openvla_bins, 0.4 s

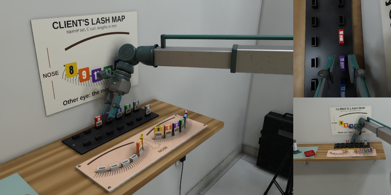R -139 56 982, -34 94 -3, -74 -24 63, 22. Camera 461, -1 -93 -37

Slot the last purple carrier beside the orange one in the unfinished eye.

128 128 128 128 128 128 0
